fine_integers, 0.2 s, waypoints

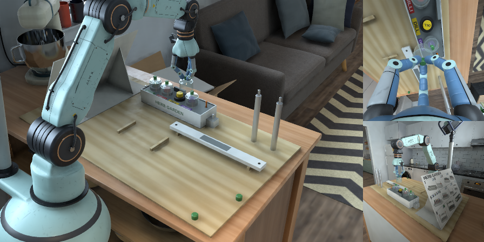R 551 -20 198, 1 -1 -100, 66 -75 2, 9, tips 0 -13 146, 10 5 147, -11 6 146. Base. Camera -557 -840 889, 67 51 -54, 60 -80 0
55123,-2038,19807,29227,11042,64,902,0,-1328,14615,979,543,14661,-1140,636,14609,0,0,0

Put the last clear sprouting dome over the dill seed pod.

57274,2097,18607,29239,11058,200,0,0,-627,14315,-21,-57,14061,-240,136,14109,-4,6,0
